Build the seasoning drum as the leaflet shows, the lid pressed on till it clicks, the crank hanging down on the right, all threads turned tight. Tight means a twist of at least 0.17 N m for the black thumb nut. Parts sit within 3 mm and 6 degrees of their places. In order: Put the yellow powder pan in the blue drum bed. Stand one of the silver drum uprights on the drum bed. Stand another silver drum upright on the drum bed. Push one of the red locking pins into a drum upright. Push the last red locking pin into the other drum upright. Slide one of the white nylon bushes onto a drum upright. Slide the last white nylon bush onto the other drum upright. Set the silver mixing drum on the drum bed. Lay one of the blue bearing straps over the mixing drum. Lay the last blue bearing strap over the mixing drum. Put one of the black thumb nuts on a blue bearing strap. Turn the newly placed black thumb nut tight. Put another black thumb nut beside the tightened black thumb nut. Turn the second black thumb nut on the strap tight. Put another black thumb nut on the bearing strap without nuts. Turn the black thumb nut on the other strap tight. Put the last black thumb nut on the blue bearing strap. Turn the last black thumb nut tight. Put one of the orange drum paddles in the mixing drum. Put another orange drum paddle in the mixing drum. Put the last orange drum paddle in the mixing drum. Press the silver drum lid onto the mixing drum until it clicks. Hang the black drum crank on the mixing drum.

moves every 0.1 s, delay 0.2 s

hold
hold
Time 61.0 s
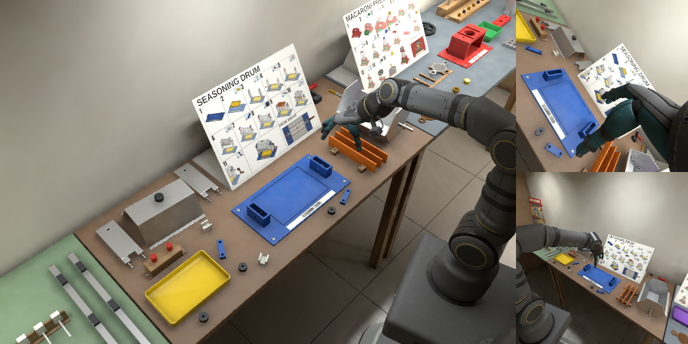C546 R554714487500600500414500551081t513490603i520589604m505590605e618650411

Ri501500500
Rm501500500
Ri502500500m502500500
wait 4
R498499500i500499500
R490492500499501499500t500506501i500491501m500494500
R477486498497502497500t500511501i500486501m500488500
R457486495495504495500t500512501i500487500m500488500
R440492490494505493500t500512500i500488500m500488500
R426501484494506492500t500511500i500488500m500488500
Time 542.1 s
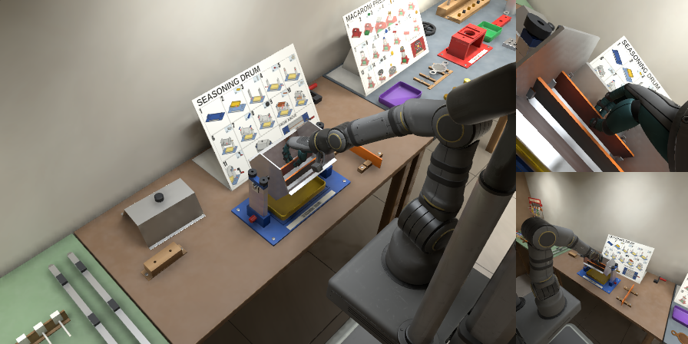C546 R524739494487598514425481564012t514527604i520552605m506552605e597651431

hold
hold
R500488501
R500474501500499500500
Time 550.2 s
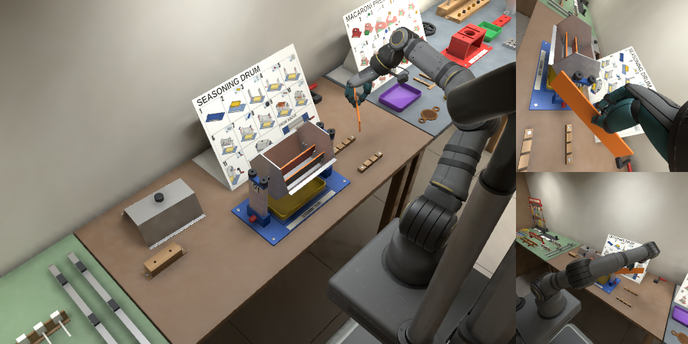C546 R570717533501600500400501503000t514534603i521544605m505543605e622675463

R471472489500525501500
R479482492500517501500
R488490496
hold
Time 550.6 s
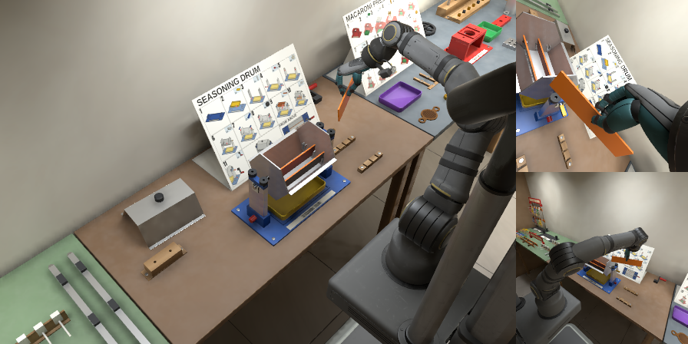C546 R561706529501600500406501534000t514534603i521544605m505544605e618664452

hold
hold
hold
R500500500 B500504500
B500516500
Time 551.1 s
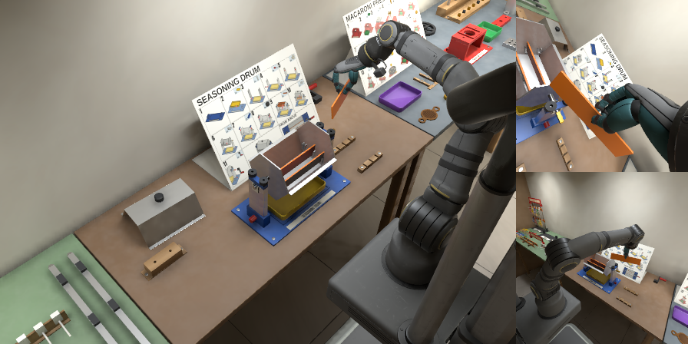C546 R559704528500600500408500539000t514534603i521544605m505544605e616661449

B500533500
B500547501
B500553501
B501552501
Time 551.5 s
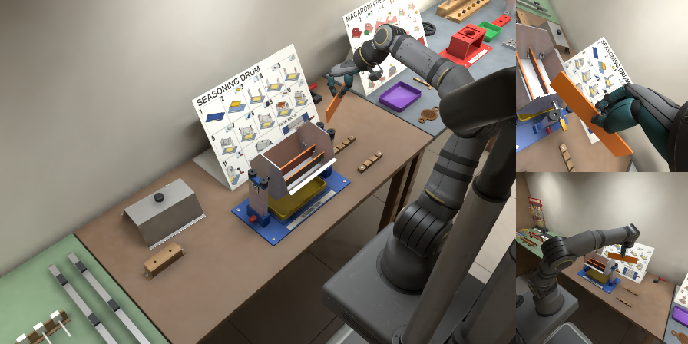C546 R554705523500600500408500539000t514534603i521544605m505544605e611661445

B501543500
B500528500
hold
hold
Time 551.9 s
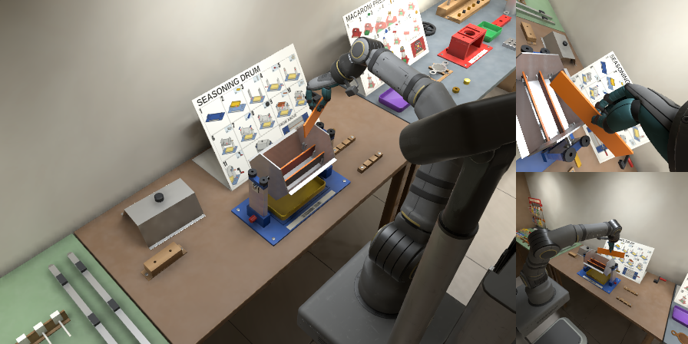C546 R538704509500600500408500539000t514534603i521544605m505544605e596661431

hold
hold
Ri494484491m499486491
hold
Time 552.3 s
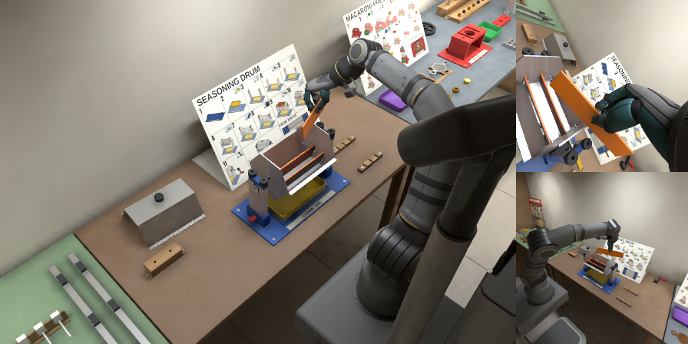C546 R538705508500600500408500539000t514534603i521544605m505544605e594661429

hold
R491497497500505500500
R482494493500511500500
R470492488500518500500
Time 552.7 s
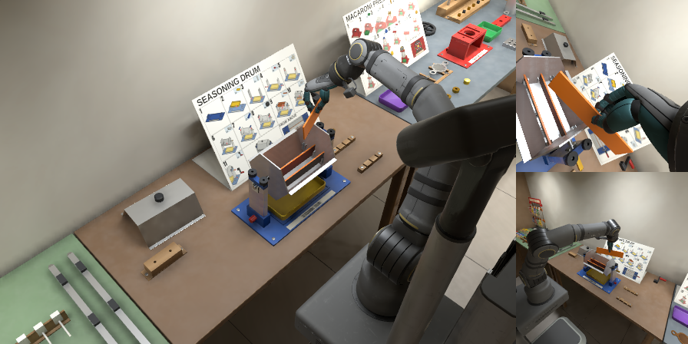C546 R538704508500600500408500539000t514534603i521544604m505544605e594661429

R461492484500522500500
R457500482500524500500
R458509483500523500500
R466519487501520500500
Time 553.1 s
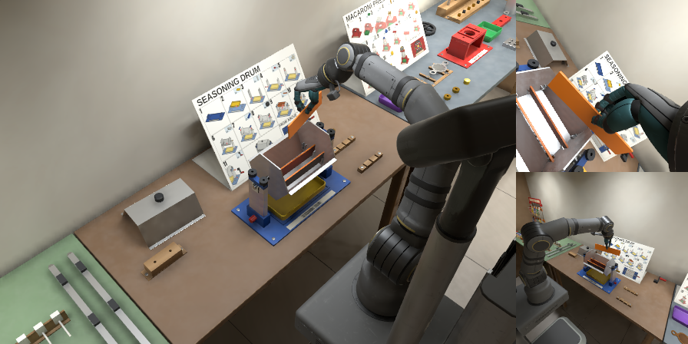C546 R529702505500600500416500554000t513534603i521544604m505544605e589657424

R477523491501516501500
R487519495
hold
R498505499500502500500
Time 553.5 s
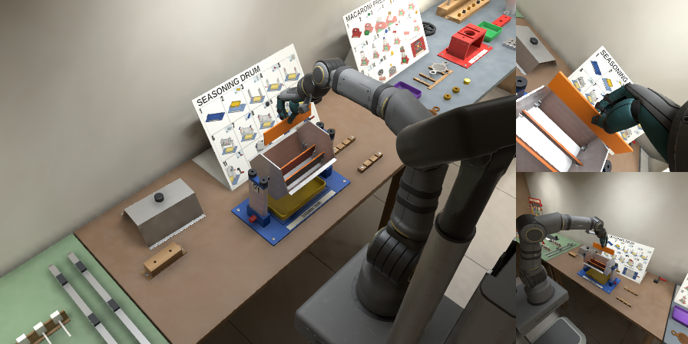C546 R519708501500600500429500571000t513534603i521544604m505544605e579653417

R499502500
hold
hold
hold
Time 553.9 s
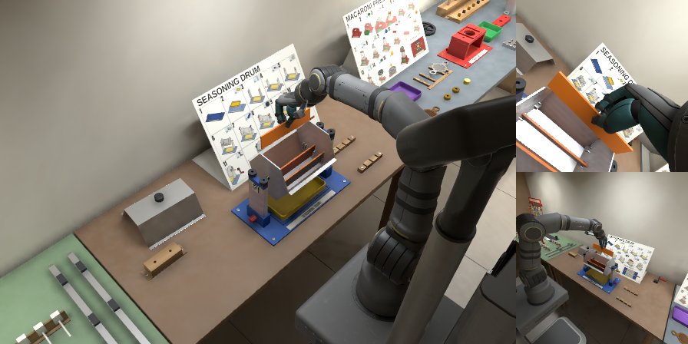C546 R518710500500600500432500573000t513534603i521544604m505544605e578652416

hold
hold
Rt504526486i495484492
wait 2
Rt503526486
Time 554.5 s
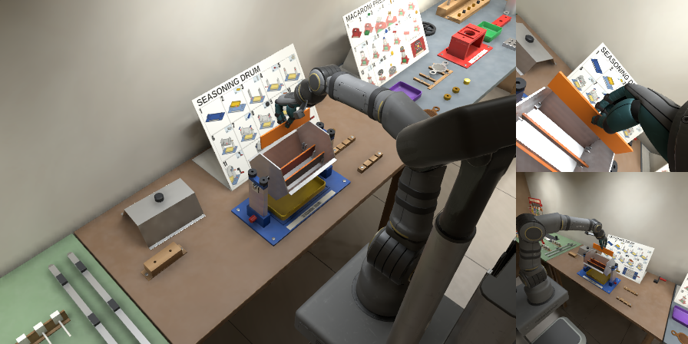C546 R518710500500600500431500573000t513534603i520544605m505544605e578652416

Rt502526486
hold
hold
hold
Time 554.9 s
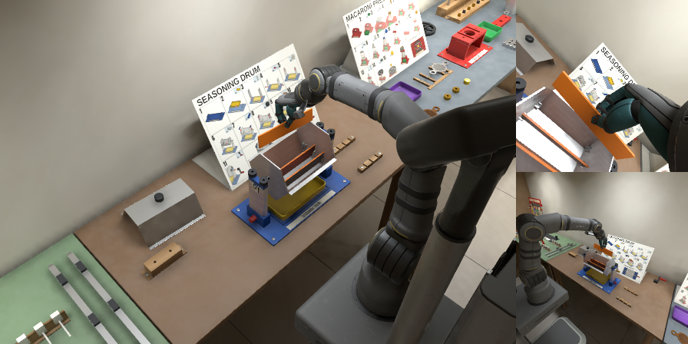C546 R518710500500600500431500573000t514534603i519545605m505543605e578652416

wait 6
R501498497503500504500e490495483
R504505496506502506500e499495481
R506503493510503509500e520499483
R507502493512504510500e537503488
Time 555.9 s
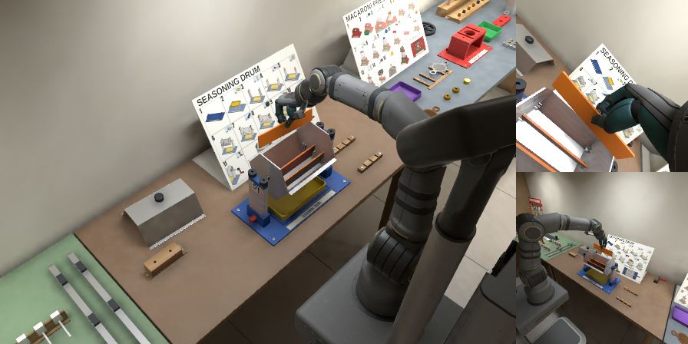C546 R518709500498600501431498573000t514534603i519545605m505543605e578652416

R506498493511505509500
R504499495507507506500
R501507497503507503500
R499516500
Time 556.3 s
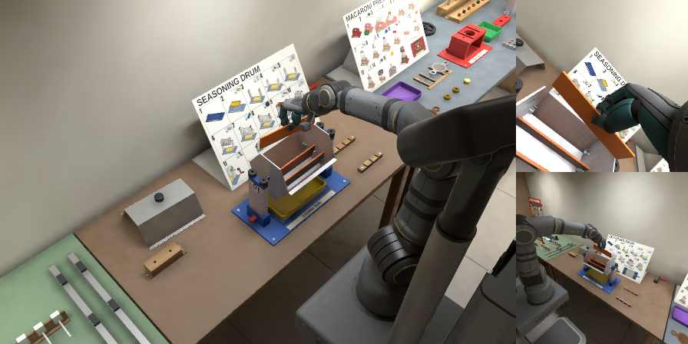C546 R520710498489599513436483575000t514534603i519545605m505543605e584652411

R498526501
R498534502
R498540503
R497542503
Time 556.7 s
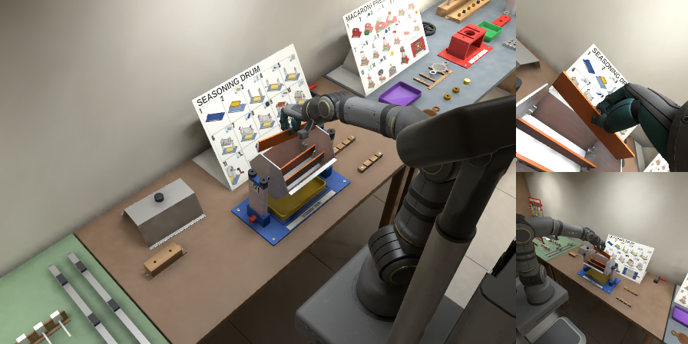C546 R520715498488598515440481578000t514534603i519545605m505543605e584651409

R498538503
R498532503
R499523502
R499516502
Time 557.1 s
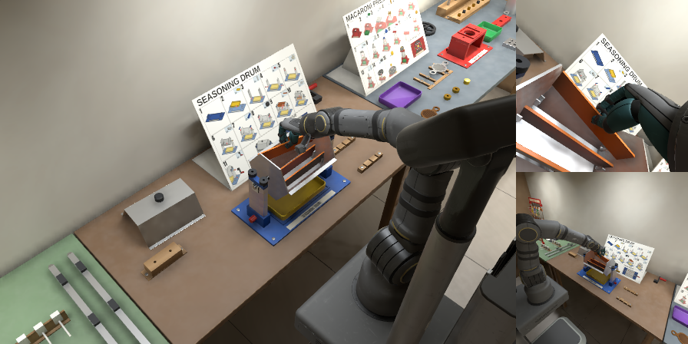C546 R519728498488598515440481578000t514534603i519545605m505543605e581652413

R499509501
hold
hold
hold
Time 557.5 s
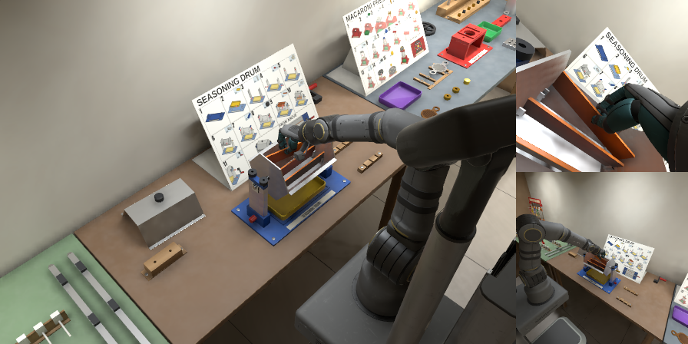C546 R519733499488598515440481578000t514534603i519545605m505543605e580653417

hold
R500500501501499500500
R499501501502493500500
R499501502502487500500
R498500503502483500500
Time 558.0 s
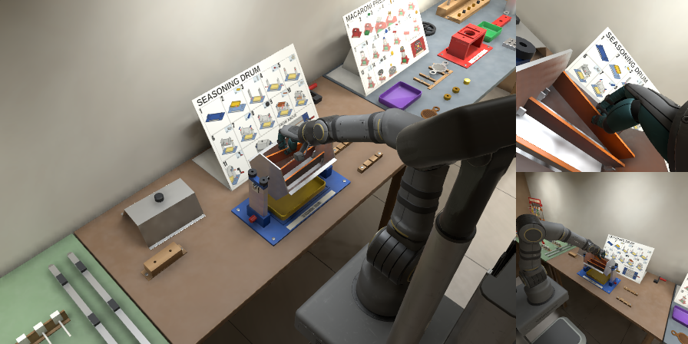C546 R519733499488598515440481577000t514534603i519545605m505543605e580653417

R498499503502483500500
R499500503501487500500
R500501503
R500503502
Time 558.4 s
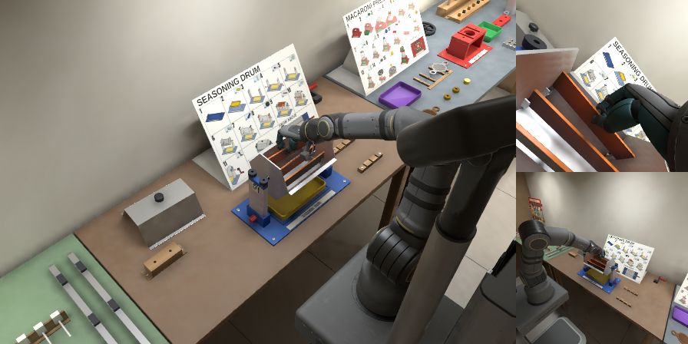C546 R518733499486598515428479566000t514534603i519545605m505543605e588656422

R499505501
R499506500
R499507500
R499507501
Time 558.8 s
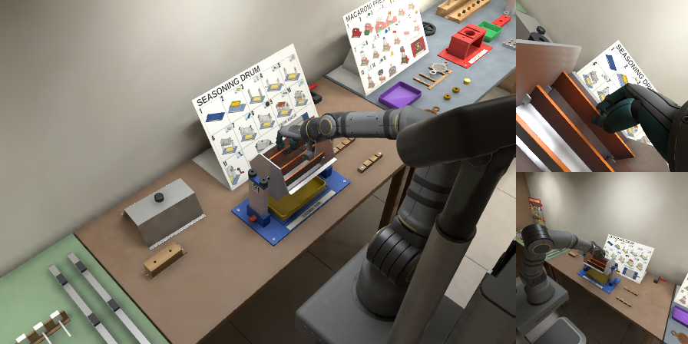C546 R518734500485598515425479563000t514534603i519545605m505543605e592658425

R499507501
R500507501
R500507501500500499500
R500507501499500498500
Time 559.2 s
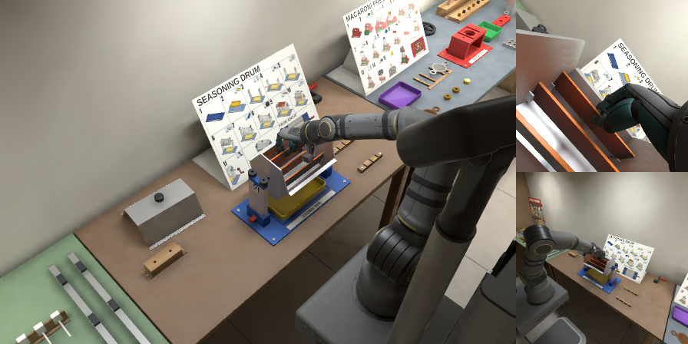C546 R518736500485598515425479563000t514534603i519545605m505543605e592659427

R499507501497500496500
R499506501495500495500
R499504501495500495500
R499502501496500496500
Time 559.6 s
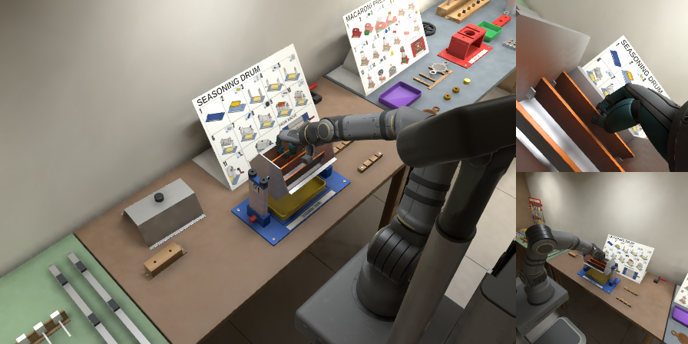C546 R518739500487598513425482563000t514534603i519545605m505543605e590659428

hold
hold
hold
hold
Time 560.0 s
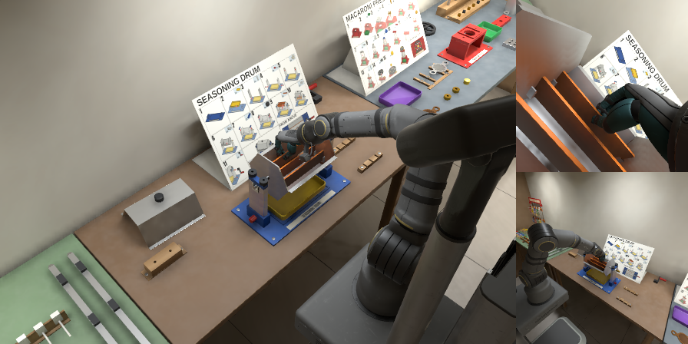C546 R518739500491599509424488564000t514534603i519545605m505543605e588659429

R500500500t503520491i498487494m499489494
Rt501507497i499496498m500496498
Rt500499500i500501500m500501500
hold
Rt500499500i500502500m500502500
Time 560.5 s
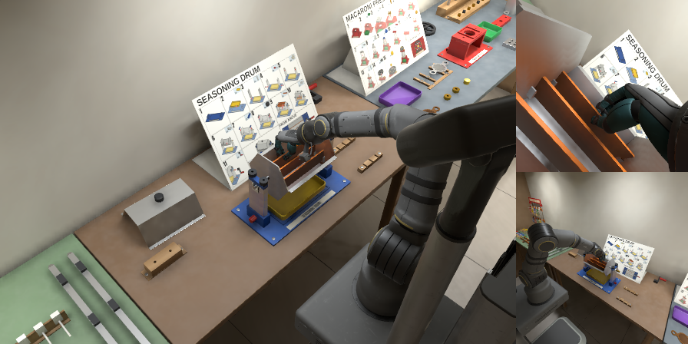C546 R518740500492599509424488564000t514532603i519545605m505544605e587659429

Rt500498500i500502500m500502500
Rt500494500i500506500m500508500
Rt499493500i500506500
Rt499496501
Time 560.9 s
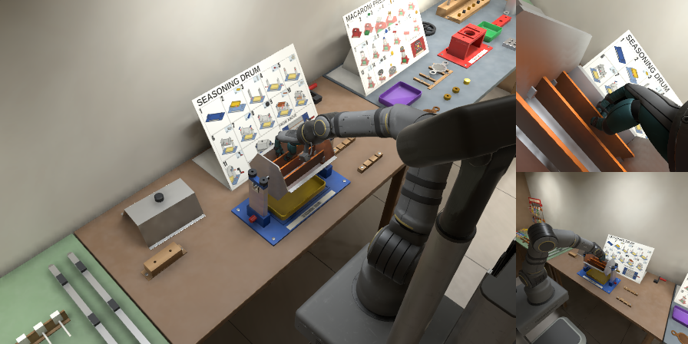C546 R518740500492599509424488564005t514530604i519548605m505547605e587659429

Ri501502500
hold
R500498501
R500495501
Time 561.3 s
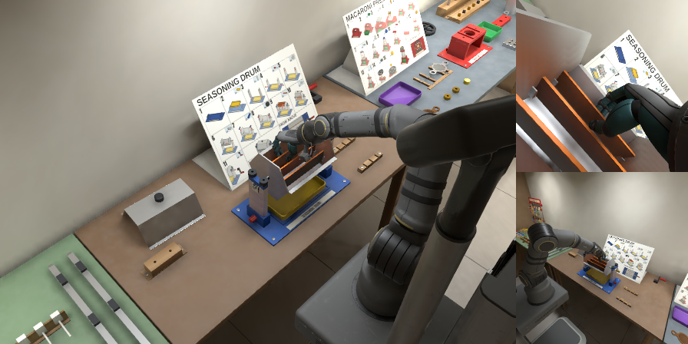C546 R518740500492599509424488564016t513525604i520553605m505553605e587659429

R500487500
R500479500
R500472500
R500469500
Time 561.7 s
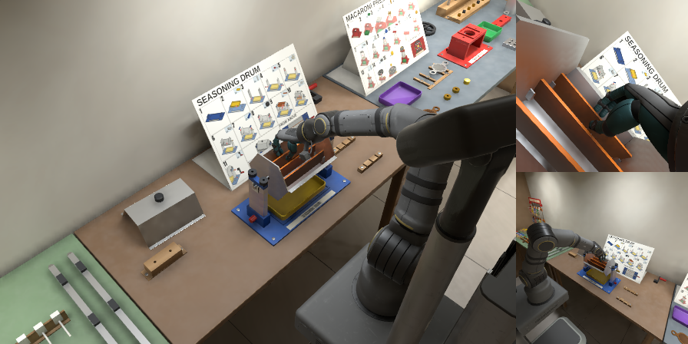C546 R518737500491599509424488564016t513525605i520553605m505553605e588658428

R500476500
hold
hold
R500498501
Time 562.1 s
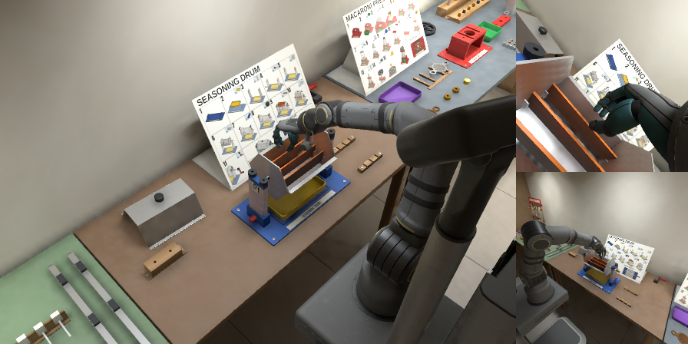C546 R518729500492599509424488564016t513525605i520553605m505553605e588657424

hold
hold
hold
hold
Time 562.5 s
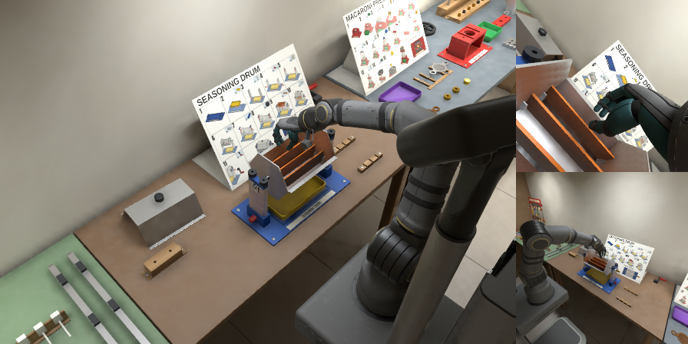C546 R518728500492599509424488564016t513525605i520553605m505553605e588656424

hold
R500500501
hold
hold
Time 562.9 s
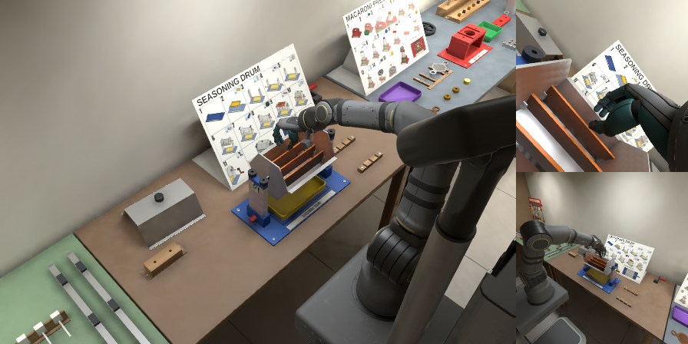C546 R518728500492599509424488564016t513525605i520553605m505553605e588656424

hold
R498487503501501500500t500496500i500504500m500504500
R496473506503501500500t500491500i500509500m500510500
R493453509507503501500t500489500i500511500m500512500
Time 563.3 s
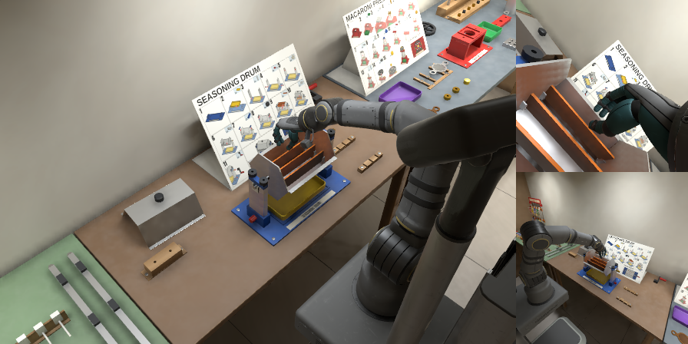C546 R518728500492599509424488564016t513525605i520553605m505553605e588656424

R490439511510503500500
R485428511512504500500t500495500m500504500
R480422510514505500500i500502500
R473420506515505500500
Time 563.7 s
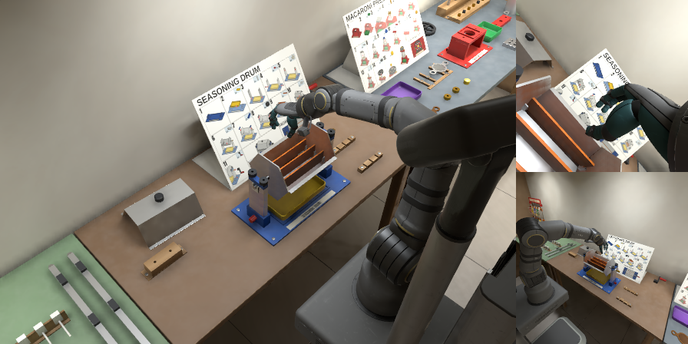C546 R516714503492598516426483565038t513515605i520564605m505565605e586654420

R467421501515504500500
R459425495515503499500
R451430490514503499500
R442440484513502498500
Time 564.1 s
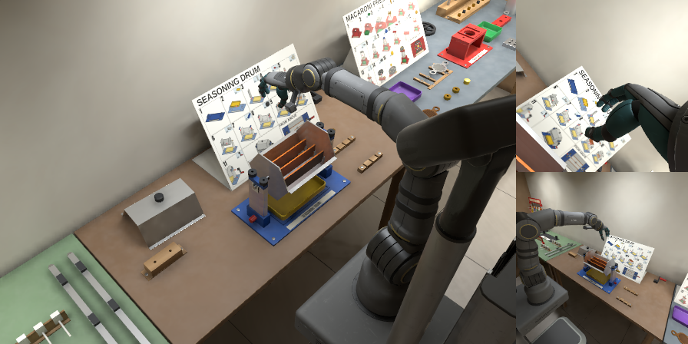C546 R508690505493595531429473565040t513513605i520566605m505566605e577651412

R432452478512501498500
R425471474510500497500
R421488472507499497500
R420506472504498497500
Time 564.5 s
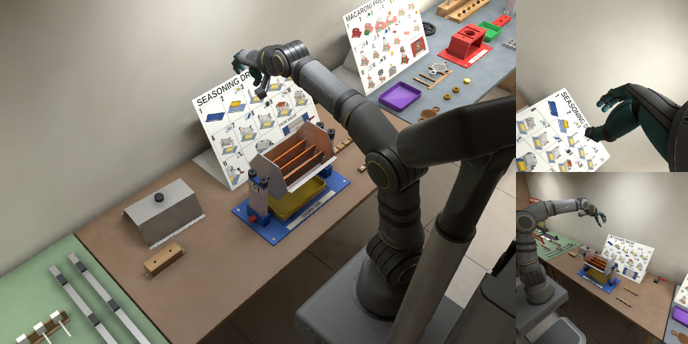C546 R491671501496590544430466563040t513513605i520566605m505566605e560651403

R422521474500498497500
R427536475497499497500
R432547477495499498500
R439557480493500498500
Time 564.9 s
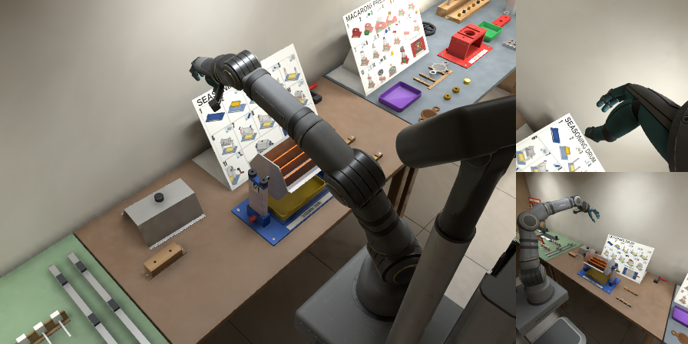C546 R467672492498588548428466560040t513513605i520566605m505566605e542657400

R445564482490500499500
R452569484488501499500
R458573485487502500500
R464576487485503500500
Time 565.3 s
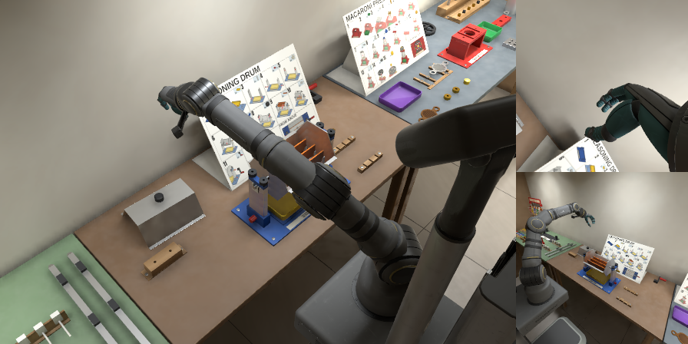C546 R447689486501591541427473563040t513513605i520566605m505566605e528667402

R469579488484504501500
R474581490482505501500
R478581491482506502500
R484578493482507502500e484535515
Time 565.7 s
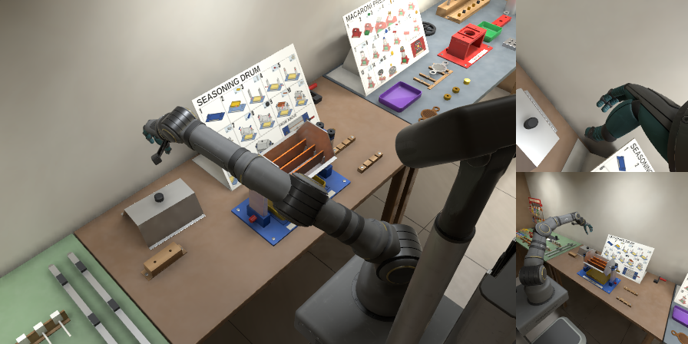C546 R436713481502597526429483569040t513513605i520566605m505566605e519677405

R488572494484507503500e485533512
R493561496487506502500
R496549497490504502500
R499533499493503502500
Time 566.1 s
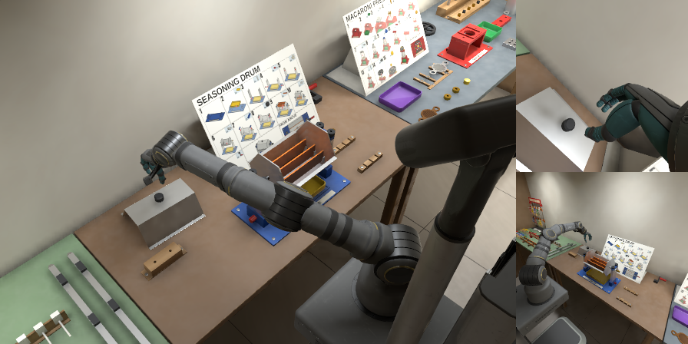C546 R430737478501600508435495576040t513513605i520566605m505566605e513688410

R500519500
R500508501
R500503501
hold
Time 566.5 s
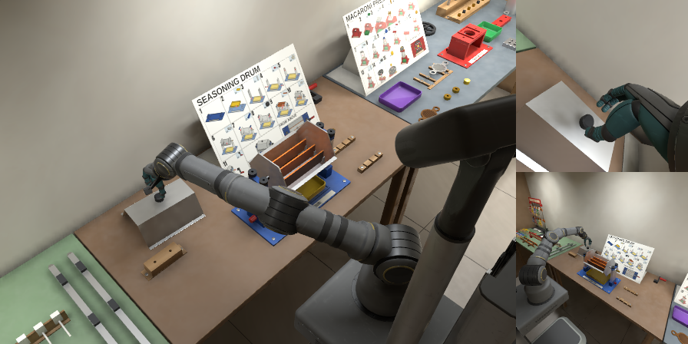C546 R429747477500600500437499578040t513513605i520566605m505566605e512693412

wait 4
R501499500
R502499500
hold
hold
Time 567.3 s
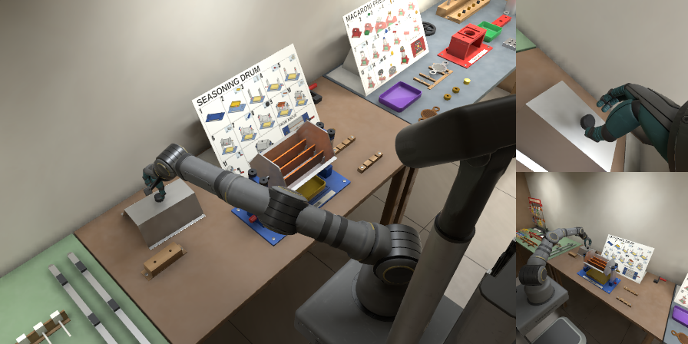C546 R429748477499600500437500578040t513513605i520566605m505566605e512693412

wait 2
R501507500
R501514500500500499500
R501519500
R501519501
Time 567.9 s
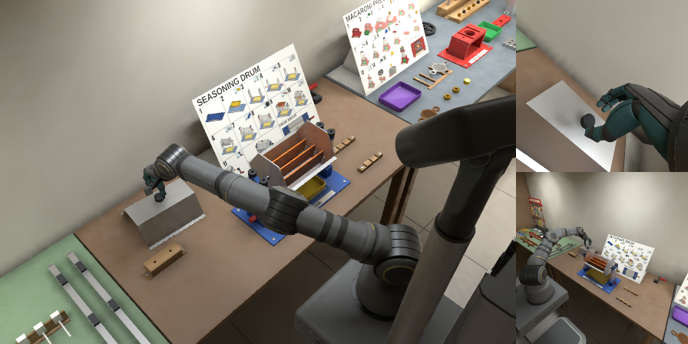C546 R430748477499600500437499578040t513513605i520566605m505566605e512693412

R501514501
hold
hold
hold
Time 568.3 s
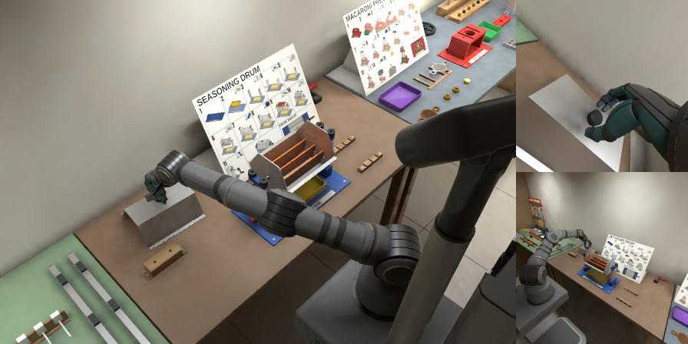C546 R430754477500600500437500578040t513513605i520566605m505566605e511695412

hold
Rt500504500i500497500m500497500
Rt500506500i500495500m500495500
Ri500495500
Rt500505500i500495500m500495500
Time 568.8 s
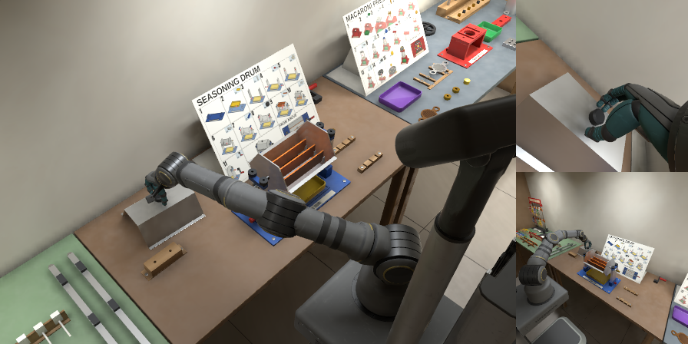C546 R430755477500600500437500578039t513514605i520565605m505565605e511695412

Rt500505500i500495500m500495500
Rt500505500i500495500m500495500
Rt500505500i500495500m500495500
Rt500500499i500497500m500495500
